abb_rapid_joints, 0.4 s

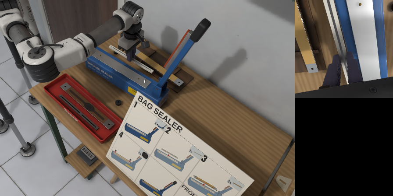R joints 27 95 -85 109 -84 92 -94, 656 228 925, 1 2 -100, -5 -100 -2, 13. Torso joints 611. Base. Camera 1092 -437 1725, -26 53 -81, 83 55 9
MoveAbsJ [26.6,95.1,-85.2,109.4,-84.0,91.8,-94.0], vmax, fine, tool0;
g_MoveTo 12.8;
Set_torso [611.3];
Set_base [0.0,0.0,0.0];

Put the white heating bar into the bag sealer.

MoveAbsJ [34.7,94.6,-85.1,117.8,-83.9,91.9,-94.8], vmax, fine, tool0;
g_MoveTo 0.0;
Set_base [0.1,-0.1,0.0];
